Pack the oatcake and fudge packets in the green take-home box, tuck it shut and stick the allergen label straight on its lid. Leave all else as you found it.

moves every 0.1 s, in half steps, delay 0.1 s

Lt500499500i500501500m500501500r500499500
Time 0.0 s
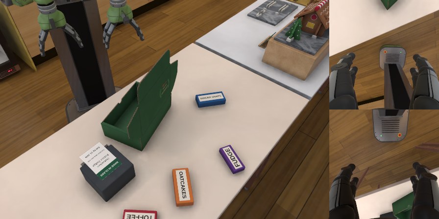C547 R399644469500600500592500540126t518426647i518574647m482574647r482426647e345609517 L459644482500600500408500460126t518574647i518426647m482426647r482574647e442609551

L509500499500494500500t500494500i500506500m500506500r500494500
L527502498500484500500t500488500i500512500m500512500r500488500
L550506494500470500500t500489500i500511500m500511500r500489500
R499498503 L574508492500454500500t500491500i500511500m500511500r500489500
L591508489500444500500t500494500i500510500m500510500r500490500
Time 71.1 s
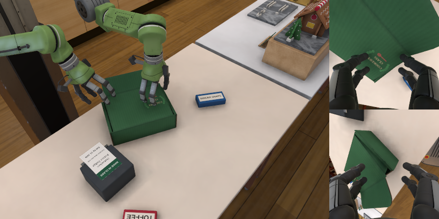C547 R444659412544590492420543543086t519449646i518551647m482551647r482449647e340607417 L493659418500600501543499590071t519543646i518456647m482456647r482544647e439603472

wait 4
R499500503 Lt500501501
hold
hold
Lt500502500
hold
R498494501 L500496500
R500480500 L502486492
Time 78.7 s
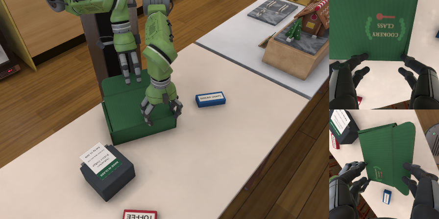C547 R473644424512593466473536589086t519449646i518551647m482551647r482449647e405603491 L499664395500600500594500535071t519544647i518457646m482456647r482544647e494599472

R499536510499492503500 L499508505
R495546512498496501500 L499510505
R493552516496500498500
R492552518493500495500 L500508504
R491544517487502494500 Li500498501
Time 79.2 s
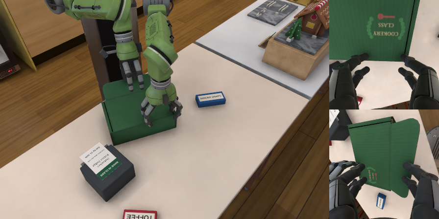C547 R473655427513593465468537587085t519449646i518551647m482551647r482449647e403606494 L498665395499600500594501535071t519544647i518457646m482456647r482544647e494599472

R490534515483506491500i500501500
R488522512485512486500
R486514508490518483500i500503500
R484510505493522481500
R486510504493524481500i500504500
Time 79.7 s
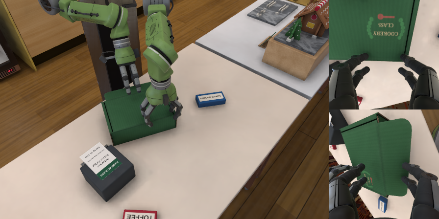C547 R470662430518587454479549585084t519449646i518549647m482551647r482449647e394610500 L498665395499600500594501535071t519544647i518457646m482456647r482544647e494599472

R485510506493524481500 Li500497501
R487508505492522479500i500505500
R488510503491514477500
R489512502490506478500i500505500
R493512500489496477500
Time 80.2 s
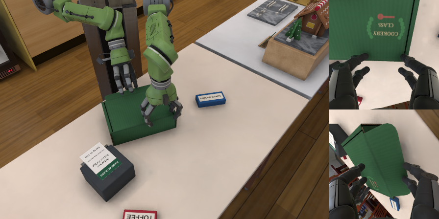C547 R467665431524580445505556583086t519449646i518551647m482551647r482449647e386611504 L499665395499600500594501535071t519544647i518457646m482456647r482544647e494599472

R496512498488490475500
R497512495486488476500
R497512495487486478500i500499500 Li500496501
R498510497489488481500
R499506498492494486500i500497500
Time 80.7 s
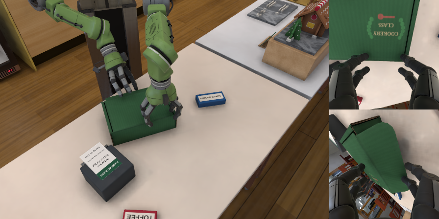C547 R466667430546566441511562578089t519449646i518554646m482550646r482449647e377612513 L498665395499600500594501535071t519544647i518457647m482456647r482544647e494599472

R501504497494498494500
Ri500497500
hold
Rm500503501 Li500495501
Ri500497501 L499504503
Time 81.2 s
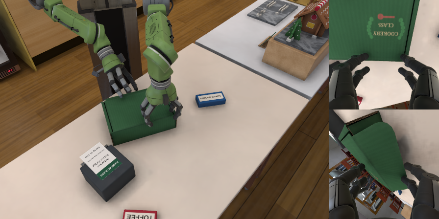C547 R467668430551562440512564576088t519449646i518553646m482549646r482449647e376612514 L498665395499600500594501535071t519544647i518457647m482456647r482544647e494599472

Rm500504501 L500492496499500498500
Ri500497501 L500482484498500501500i500495500
Ri500497500m500504500 L495488456497500506500i500499500
Ri500500499 L491508438496500514500i500503499
L493534456495500512500
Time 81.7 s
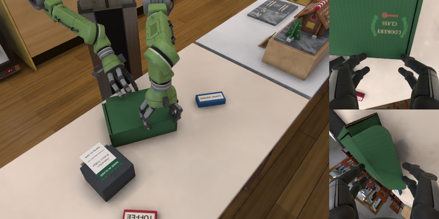C547 R467668430550562440512564576084t519449646i518550647m482552647r482449647e376612514 L498663389496600499594505535076t519544647i518453647m482456647r482544647e495596468

L495552487
Ri500501500 L495550512
Rm500501499 L493528520i500501500
L494516522
Rm500499500
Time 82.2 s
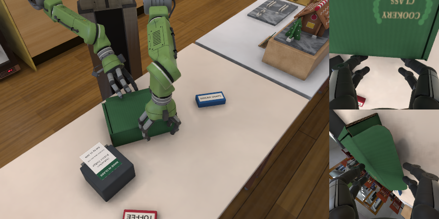C547 R466668430550562440512564576086t519449646i518551646m482554646r482449647e376612514 L496672386492600497594508534073t518545647i518456647m482456647r482544647e496593463

hold
Rm500497501
Rm500496501 Lt501499500
R501498495499502498500
R502496492501506497500m500495501
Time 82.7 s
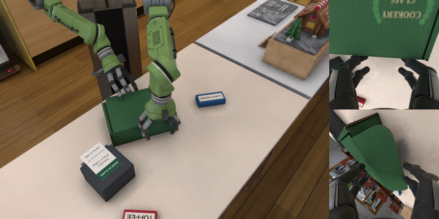C547 R466668430550562440512564576086t519449646i518551646m482554646r482449647e376612514 L496672386492600497594508534073t518545646i518456647m482456647r482544647e496594463

R503496489501508495500m500494501 Lt500499500
R506494487501506495500m500492501
R508488486500506496500m500490501 Lt500498500
R508480486498506497500m500488501
R508474486m500485501
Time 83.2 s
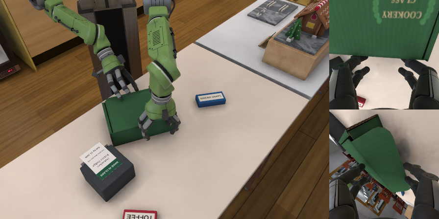C547 R466668428549563440517561577086t519449646i518551646m482559646r482449647e377612514 L496672386492600497594509534072t518544646i518456647m482456647r482544647e496594463

R508470486m500484502 L498506508
R506468487m500483502 Lt501498501
R506470487i500497500m500489502r500502500 Li500501500
Rt500505500i500491500m500488501r500508500
R503492494t500510501i500485500m500483501r500515500
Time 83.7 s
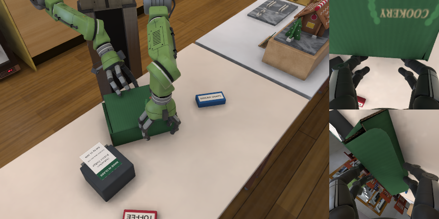C547 R467661426549562439517562577085t518449646i518550646m482555646r482450647e378611514 L496672386492600497594509534072t518544647i518456647m482456647r482544647e496594463

Rt500510501i500486500m500482501r500514500 Lt501498500
Rt500506500i500493500m500486501r500505500
Rt500504500i500498500m500490501r500497500
Rt500503500i500501500m500493500r500493500
R504494495t500502500i500503500m500495500r500492500
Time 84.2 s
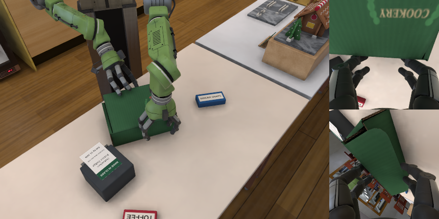C547 R467661426549562439517562576079t518449647i518544647m482554647r482460647e378611514 L496672386492600497594508534072t519544647i518456647m482456647r482544647e496594463

R506490490t500501500m500496500r500493500
R508484486i500502500m500496501r500495500
R509480483t500499500r500496500
R509478481i500501500m500495501
R510478478m500495501
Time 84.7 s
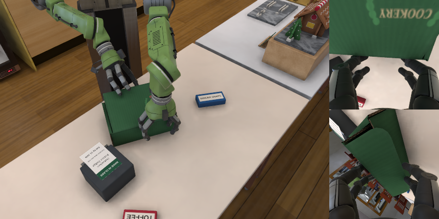C547 R468659424549562439518562577083t518450647i518548647m482557646r482452647e379611513 L496672386492600497594508534072t519544647i518456647m482456647r482544647e496594463

R510480478r500499500 Lt500498500
R510482478i500503500m500493501r500498500 Li500500501
R510484478m500492501 Li500499500
R510488478m500491501 Li500500499
R508492479m500491501 Li500500499
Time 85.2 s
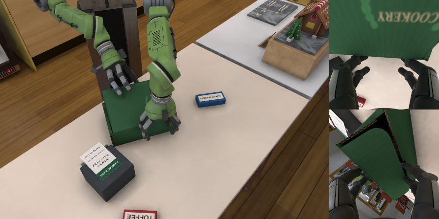C547 R470655418549562439518562577085t518449647i518551647m482556646r482450647e383612511 L496673386492600497594508534072t518544647i518456647m482456647r482544647e496594463

R506496487m500491501
Rm500491501 Lt501498500
Rm500492500 Li500500501
R501496497m500492500
hold
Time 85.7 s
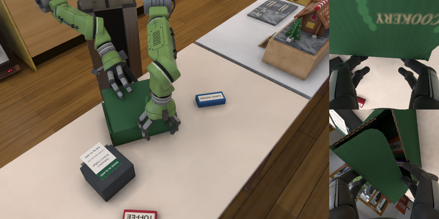C547 R471655416549562439518562577086t518449647i518551647m482550646r482449647e385612509 L496673386492600497594509534072t519543647i518456646m482456647r482544647e496594463

hold
R502498496504502502500m500495501
R502498496508502509500 Lt500499500
R504498495514502515500m500496501
R506498494518502519500
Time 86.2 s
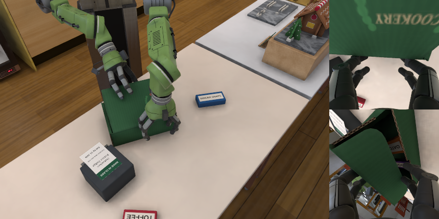C547 R471655416546566441516559579086t518449647i518551647m482549647r482449647e387612508 L496673386492600497594509534072t519543647i518456647m482456647r482544647e496594464

R507500492522502522500m500497500
R507500492523502524500m500498500 Li500501499
R507500492523502524500
R506500494523502524500m500498500
R506500494523502524500
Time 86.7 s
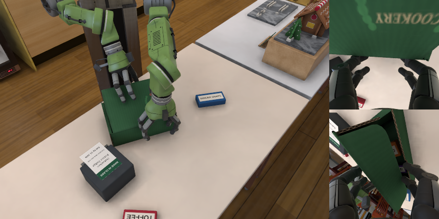C547 R472656414531585456507544590086t518449647i518551647m482550647r482449647e397611497 L496673386492600497593509534071t519543646i518456646m482456647r482544647e496594464

R507500492523502524500 Lt499500500
R507500492523502524500m500497501 Lt499500500
R506502494523504524500
R504508495519502517500 Lt501500500i500500501
R503516498514502513500t500502501
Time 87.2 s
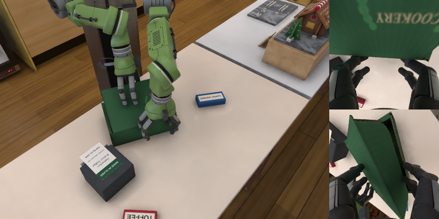C547 R473657413511596475501526597087t518448646i518551647m482553647r482449647e410606484 L496673386492600497593509535071t518543646i518456646m482456647r482544647e495594464

R499522505515502510500m500494500e523486475
R495524512520500507500m500493500e518484476
R495522512522500506500t501502500m500492500
R496518509523500507500 Lt500501500
R497514506523500507500
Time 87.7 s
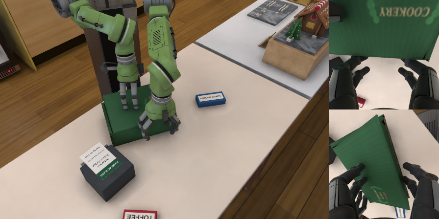C547 R472662415503599489500511599087t519448647i518551647m482550647r482449647e416602478 L496673386492600497593509534071t518544646i518456647m482456647r482544647e496593463

R497516506522502506500
R497516506519502505500t500503501
R496516505516500504500t499503501r500501500
R495510503511500503500t499500500m500502500
Rm500504500
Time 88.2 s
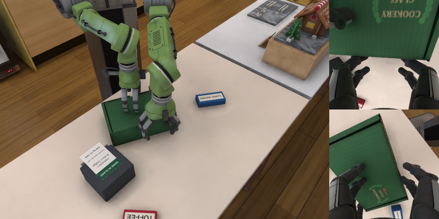C547 R472664416499600504500496600084t519451647i518551647m482547647r482448646e421599472 L496673387492600497593509535072t518544646i518456647m482456647r482544647e495593464

Rr500502501
Rt500499500r500503501
hold
Rr500504502 Li500500499
R498498501500500500500m500501500 L499498503t501500501
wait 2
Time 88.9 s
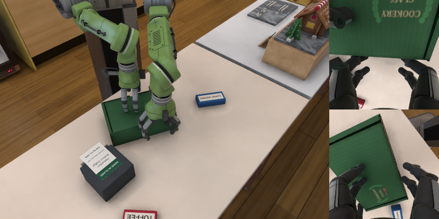C547 R472664416499600503499497600086t518449647i518551647m482551647r482449647e421599472 L496673387492600497593509535072t519544647i518456646m482456647r482544647e496593464

R499500503
Rr500503500 Li500500501
hold
R499504503 Lt499500499
R498506504r500502500
R499508505
R499510505
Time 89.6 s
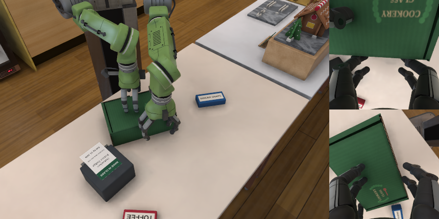C547 R472665416499600503500497600086t518449647i518551647m482551647r482450646e421599472 L496673387492600497593509535072t518544646i518456647m482456647r482544647e496593464

hold
Lt500499500
hold
Li500500499
Rt500501500i500498500m500499500r500504501 Lt500498500i500501499m500501499r500498500
R499494505t500507500i500493500m500493500r500508501 L501486497t500493500i500507500m500507500r500493500
R498476504t500512500i500488500m500489500r500513501 L502468492t500488500i500512500m500512500r500488500
R492452491499496503500i500488500m500489500r500512500 L505444488499508498500t500488500i500512500m500512500r500488500
